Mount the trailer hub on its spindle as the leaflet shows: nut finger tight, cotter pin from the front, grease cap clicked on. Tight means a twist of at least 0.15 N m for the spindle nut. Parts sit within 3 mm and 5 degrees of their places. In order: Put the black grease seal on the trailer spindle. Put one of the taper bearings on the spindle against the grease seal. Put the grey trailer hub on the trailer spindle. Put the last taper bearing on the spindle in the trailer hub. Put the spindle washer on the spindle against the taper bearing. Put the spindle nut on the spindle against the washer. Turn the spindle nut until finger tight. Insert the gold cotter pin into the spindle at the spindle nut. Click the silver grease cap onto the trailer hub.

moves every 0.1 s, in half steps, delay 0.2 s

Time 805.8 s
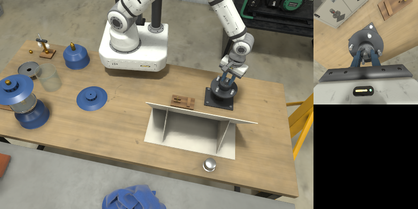C556 R593712427500600500437500578028e529592455

R500500500500610500500
R501500499499612499500
R501500499499612499500
R501500499500610500500
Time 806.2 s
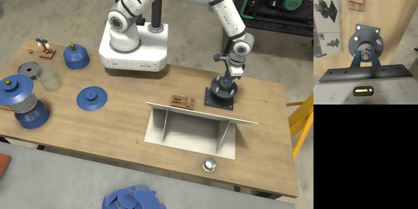C556 R592712427500600500513500599028e529592455

R501500499500610500500
R501500499499610499500
R501500499499610499500
R501500499499610499500
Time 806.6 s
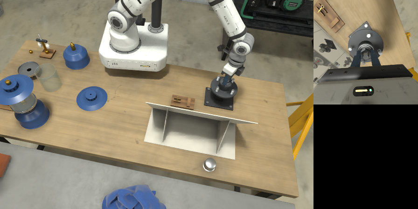C556 R593712427500600500581500559028e529593455

R501500499499610499500
R500500497500610500500
R500500497500610500500
R500500497499610499500
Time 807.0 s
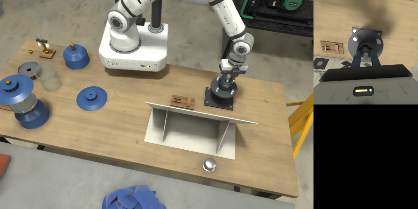C556 R593712427500600500599500483028e529593455

R499500499499610499500
R499500499500612500500
R499500499500612500500
R499500499500608500500
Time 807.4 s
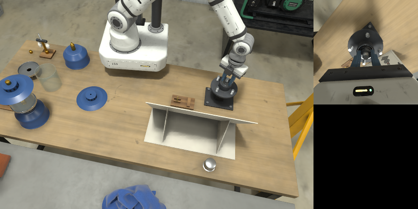C556 R593712427500600500556500417028e529593455

R499500499500574500500
hold
R499500499500506500500
hold
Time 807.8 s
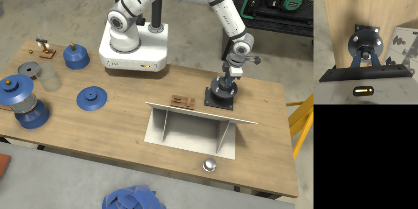C556 R593712427500600500496500400028e529593455

hold
R499500499500498500514
R499500499500498500510
hold
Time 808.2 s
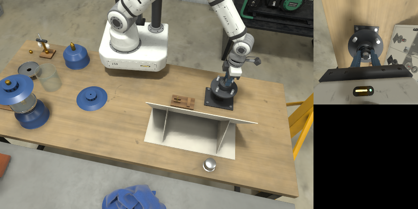C556 R593712427500600500495500400028e529593455

hold
R501498501500498500500
R501498501500464500500
R500500500500420500500
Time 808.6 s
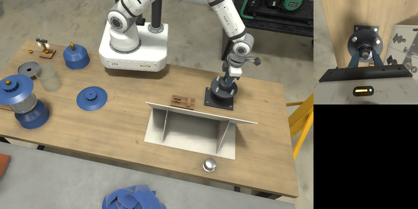C556 R593712427500600500496500400038e529593455

R499500501500396500500
R499500501500390500500
R500500500500390500500
R500500500500390500500
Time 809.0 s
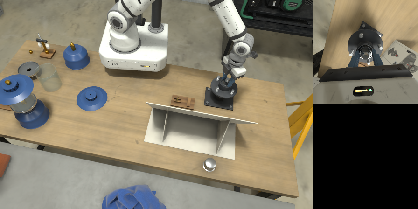C556 R593712427500600500559500419038e529593455

R500500500500390500500
R500498500500390500500
R500498500500390500500
R500500500500390500500
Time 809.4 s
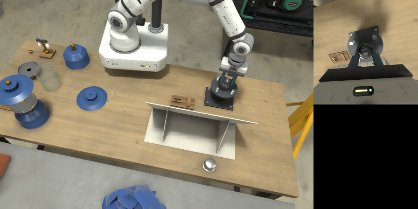C556 R593712427500600500599500487038e529593455

R500500500500390500500
R500500500500390500500
R500500500500390500500
R500500500500390500500
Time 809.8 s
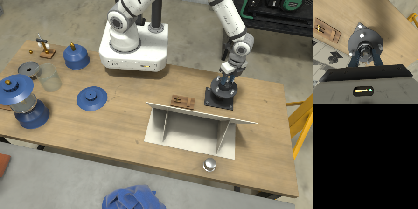C556 R593712427500600500578500562038e529593455

R500500500500390500500
R500500500500390500500
R499500499500390500500
R499500499500390500500
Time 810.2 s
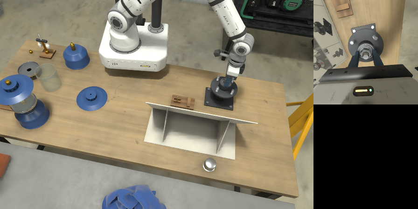C556 R593712427500600501510499600038e529593455

R500498500499390499500
R500498500499390499500
R499500501499388501500
R500500500499388501500
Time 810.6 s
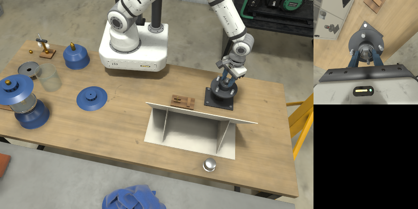C556 R593712427500600500443500582038e529593455

R501500501500390500500
R500500500500390500500
R499500499500390500500
R500500500500394500500
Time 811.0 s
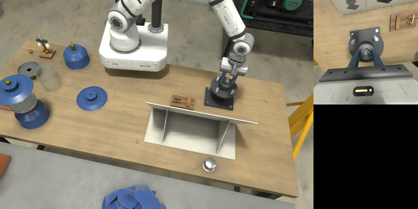C556 R593712427500600500401500515038e529593455

R500500500500426500500
R500498500500468500500
hold
R500500500
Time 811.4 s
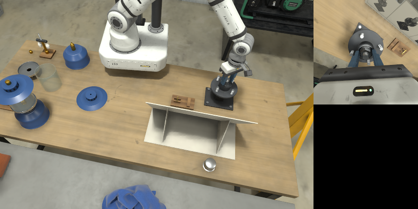C556 R593712427500600500411500453038e529593455

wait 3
R499500501
hold
hold
R500500500500500500462
hold
hold
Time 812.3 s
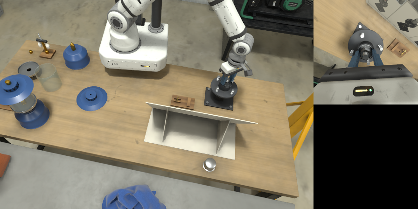C556 R593712427500600500411500454038e529593455

hold
hold
hold
R499500499500502500500
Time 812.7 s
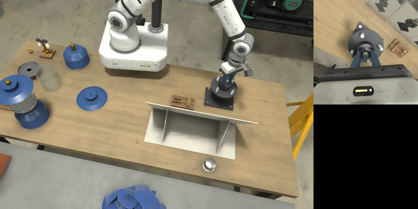C556 R593712427500600500411500454028e529593455

R499500499500536500500
R500500500500582500500
R499500499500608500500
R499500499500612500500
R499500499500612500500
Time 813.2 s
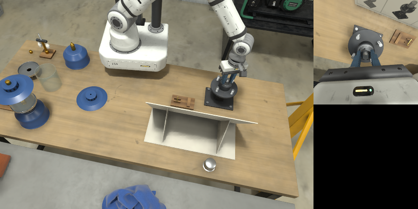C556 R593712427500600500400500500028e529593455

R499500499500614500500
R499500499500614500500
R499500499500614500500
R499500499500614500500
